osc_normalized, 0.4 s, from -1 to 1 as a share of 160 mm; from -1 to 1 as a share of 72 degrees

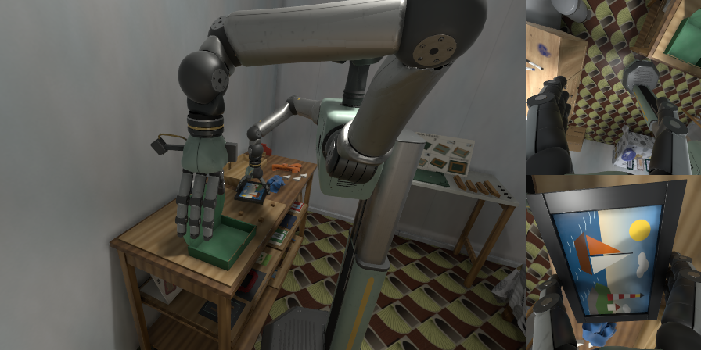R 405 -347 123, 1 0 -100, 100 -7 1, 126, tips 0 -84 140, 23 81 143, 0 81 142, -23 81 142. L 366 445 523, 0 0 -100, 0 -100 0, 126, tips 0 76 145, 23 -74 147, 0 -74 147, -23 -74 147. Base. Camera 218 853 798, 10 -90 -43, -99 -14 6

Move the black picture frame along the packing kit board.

[-0.142, 0.074, -0.284, 0.004, -0.003, -0.135, -1.00, 0.000, 0.000, 0.000, 0.000, 0.000, 0.000, 0.000, 0.000, 0.000, 0.000, 0.000, 0.000, 0.002, 0.000, 0.000, 0.000, 0.000, 0.000, -1.00, 0.000, 0.000, 0.000, 0.000, 0.000, 0.000, 0.000, 0.000, 0.000, 0.000, 0.000, 0.000, 0.000, 0.000, 0.000]
